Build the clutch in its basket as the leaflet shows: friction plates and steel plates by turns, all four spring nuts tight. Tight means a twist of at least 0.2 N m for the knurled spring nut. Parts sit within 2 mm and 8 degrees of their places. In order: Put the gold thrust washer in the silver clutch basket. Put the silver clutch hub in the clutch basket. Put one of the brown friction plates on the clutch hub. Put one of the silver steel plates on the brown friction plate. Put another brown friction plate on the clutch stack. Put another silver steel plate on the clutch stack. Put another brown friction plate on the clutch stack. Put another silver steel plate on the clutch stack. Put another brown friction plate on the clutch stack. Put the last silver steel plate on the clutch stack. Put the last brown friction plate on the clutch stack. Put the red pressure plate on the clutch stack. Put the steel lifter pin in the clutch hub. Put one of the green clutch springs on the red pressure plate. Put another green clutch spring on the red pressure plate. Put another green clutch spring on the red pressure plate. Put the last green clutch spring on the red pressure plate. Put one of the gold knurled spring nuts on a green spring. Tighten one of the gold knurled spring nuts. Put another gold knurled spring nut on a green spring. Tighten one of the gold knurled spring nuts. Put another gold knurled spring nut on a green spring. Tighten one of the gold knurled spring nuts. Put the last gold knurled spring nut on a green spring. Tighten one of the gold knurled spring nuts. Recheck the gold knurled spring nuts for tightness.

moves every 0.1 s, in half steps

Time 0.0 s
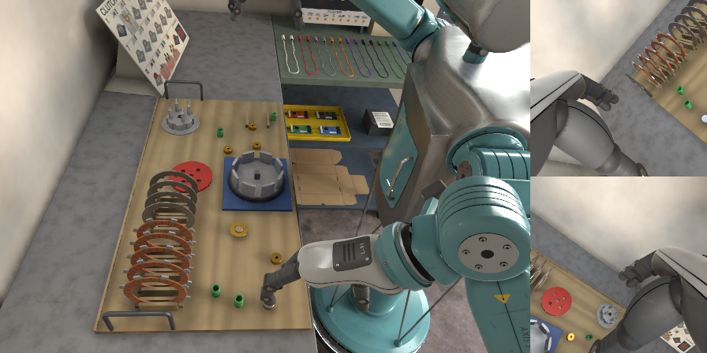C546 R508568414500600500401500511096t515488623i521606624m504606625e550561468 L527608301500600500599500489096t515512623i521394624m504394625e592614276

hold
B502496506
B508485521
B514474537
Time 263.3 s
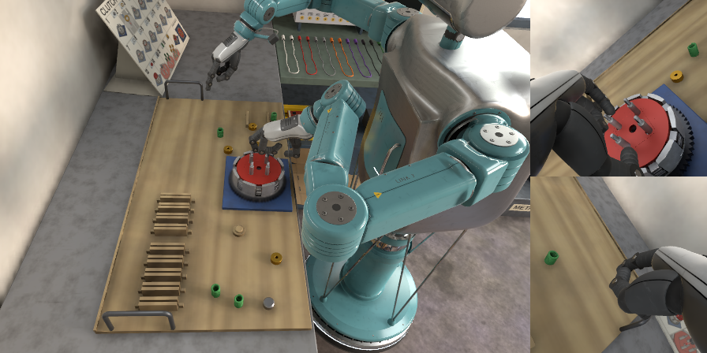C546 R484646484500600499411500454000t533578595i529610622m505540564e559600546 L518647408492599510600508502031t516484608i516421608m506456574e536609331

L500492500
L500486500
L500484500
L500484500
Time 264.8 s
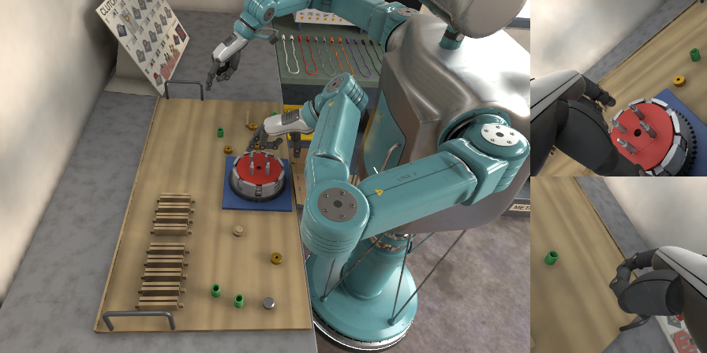C546 R484646484500600499411500454000t533578595i529610622m505540564e559600546 L518643408492599510600508502069t515509624i515395624m506456574e535607331

Lt500504499i500499500
hold
hold
L500500484499494498500t500493501i500503501
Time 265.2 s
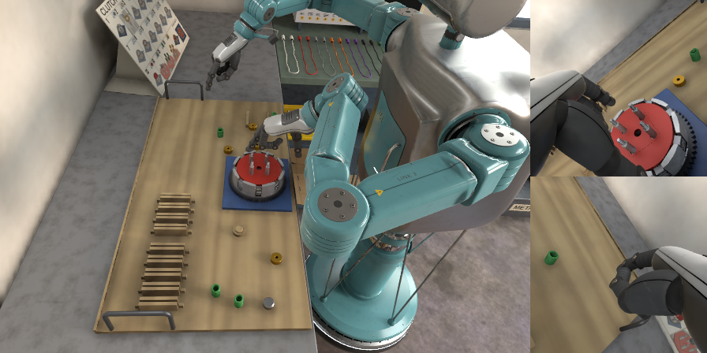C546 R484646484500600499411500454000t533578595i529610622m505540564e559600546 L518643407492599510600508502071t515512623i515394624m506456574e535607331

L500500464499488498500t500487502i500508502e508480475
L498500437496478495500t500484501i500511501e516462456
L498500414495470494500t500487500i500513500e527452445
L498500399494466492500t500489500i500511500e538450436
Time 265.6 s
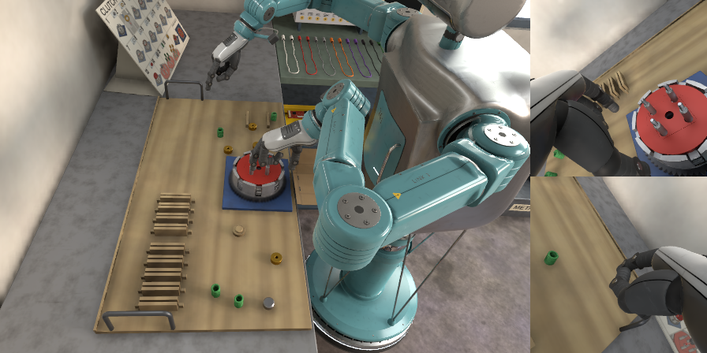C546 R484646484500600499411500454000t533578595i529610622m505540564e559601546 L517643392493600506598505520047t515494624i515409625m506456574e539601323

L499500393494464492500t500489500i500512500e545458435
L498500392494462492500t500486500i500513500e550478437
L498500392491462492500t500488500i500512500e551492439
L498500392491464492500t500501500i500501500e553498445
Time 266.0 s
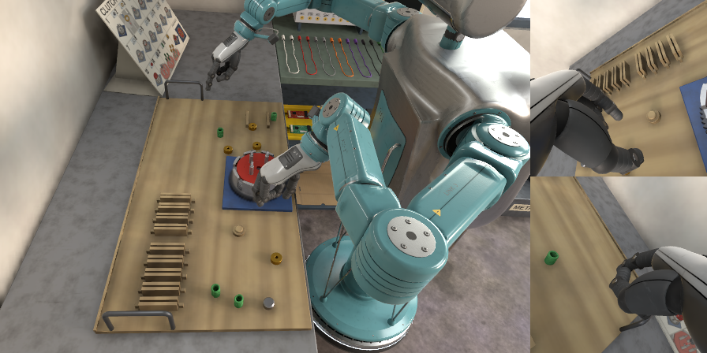C546 R484646484500600499411500454000t533578595i529610622m505540564e559600546 L517643369498600500589501546025t515480625i515423625m506456574e550595309

L496502393494464492500t500495499i500507499m500500499e557500449
L497512394494464492500t500501500i500502500m500501500e556506455
L498524396492464493500t500497500i500504500e551510464
L498540402492466493500t500496500i500504500
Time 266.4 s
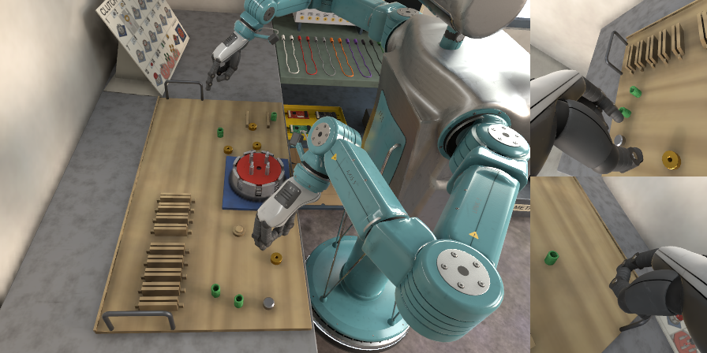C546 R484646484500600499411500454000t533578595i529610622m505540564e559601546 L517647346504600496574499568023t515480624i515426625m506457574e562596298

L496550406492468493500t501485497i501515497m500500498
L496556416493472495500t500499500i500501500m500499500
L498556427495476497500i500497501
L500546452497482497500
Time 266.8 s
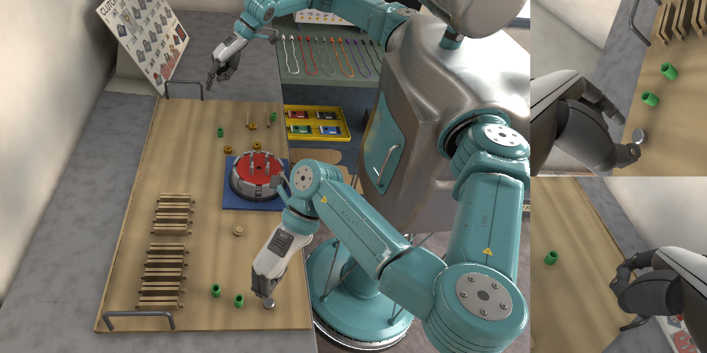C546 R484646484500600499411500454000t533578595i529610622m505540564e559601546 L517658328509599494559499581018t515476624i515429625m506456574e570601294

L500534474497490497500
L500518490
hold
L500500500
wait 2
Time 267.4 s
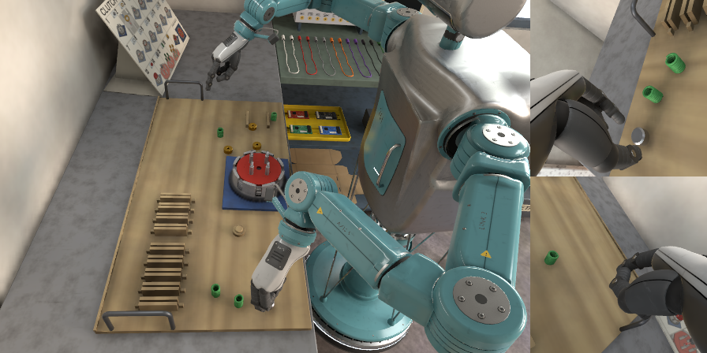C546 R484646484500600499411500454000t533578595i529610622m505540564e559601546 L517662326510599493557500582020t515478624i515429625m506456574e571602293

L500506500
L500512500
L497520500
L497526500500500503500
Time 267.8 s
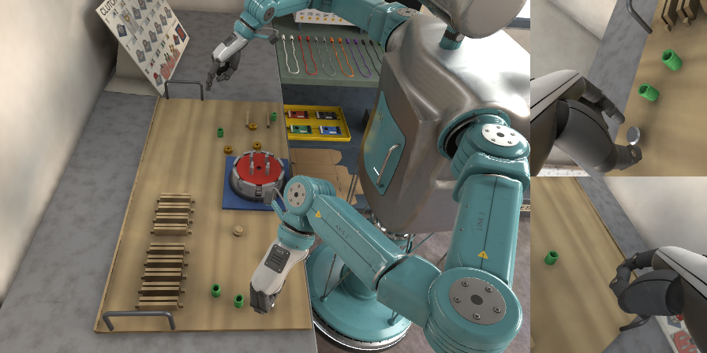C546 R484646484500600499411500454000t533578595i529610622m505540564e559601546 L516665326510599493557500582020t515478624i515429625m506456574e571603294

L500522500
L502514499500500500500
L500506500
hold
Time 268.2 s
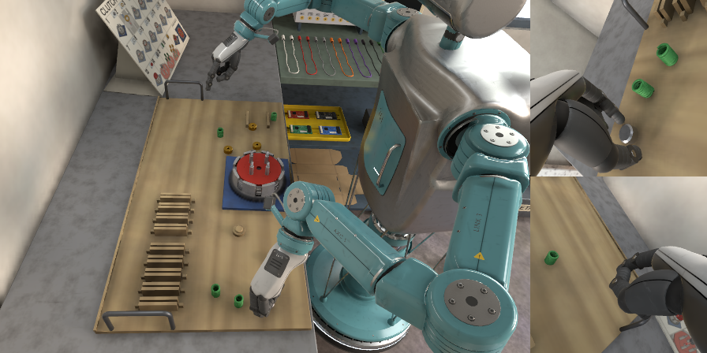C546 R484646484500600499411500454000t533578595i529610622m505540564e559601546 L517668326510599493557500582020t515478624i515429625m506456574e570605294

hold
Lt500497500i499503500
L500500500t500494500i499505500
Li500505500
Lt500495500i500506500
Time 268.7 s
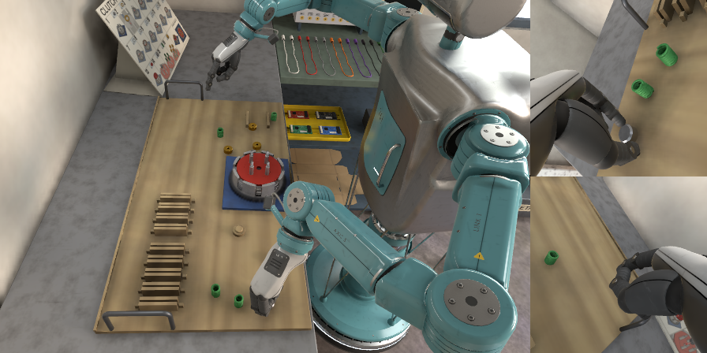C546 R484646484500600499411500454000t533578595i529610622m505540564e559601546 L516668326510599493557500582013t515472624i515433626m506456574e570605294

Lt500496500i500506500
Lt500496500i500506500
Lt500499500
Lt500497499i501505499
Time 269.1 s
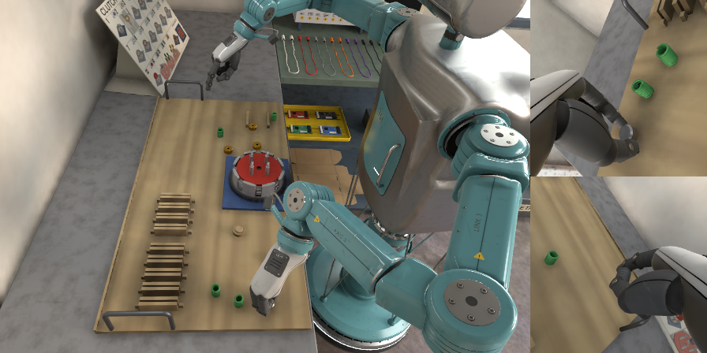C546 R484646484500600499411500454000t533578595i529610622m505540564e559601546 L516667326510599493557500582009t515470625i515437626m506456574e570605294

Lt500495498i501506498m500500497
Lt500492498i501507498
Lm500500497
Lt501493499m500500497
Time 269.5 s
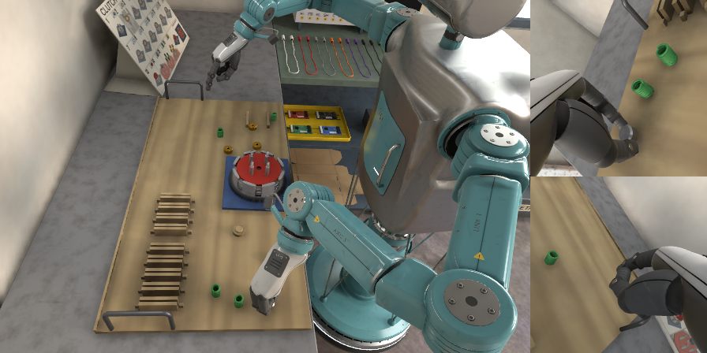C546 R484646484500600499411500454000t533578595i529610622m505540564e559601546 L517668326510599493557500582008t515470624i515438626m507456571e570605294

Lm500500497
hold
L500492503m500500497
L499482506500502500500e497486500
